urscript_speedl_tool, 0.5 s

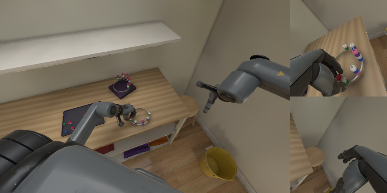R 306 426 309, 0 100 0, 61 0 79, 96, tips 17 -13 122, 29 106 123, 6 107 125, -18 107 121. L -97 650 349, -1 100 -1, -68 -1 -73, 20, tips 17 -29 124, 25 -65 124, 6 -64 124, -13 -40 66. Camera 1500, 0 78 63, 100 0 0

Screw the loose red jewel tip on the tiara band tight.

speedl(in_tool([0.000, 0.000, 0.000, 0.00, 0.00, 0.00]), a=5) # right
rq_move(0) # right
set_thumb([0.000, 0.000, 0.000]) # right
set_index([0.000, 0.000, 0.000]) # right
set_middle([0.000, 0.000, 0.000]) # right
set_ring([0.000, 0.000, 0.000]) # right
speedl(in_tool([-0.001, -0.001, -0.001, 0.00, 0.00, -0.41]), a=5) # left
rq_move(201) # left
set_thumb([0.000, 0.000, 0.000]) # left
set_index([0.000, 0.000, 0.000]) # left
set_middle([0.000, 0.000, 0.000]) # left
set_ring([0.000, 0.000, 0.000]) # left
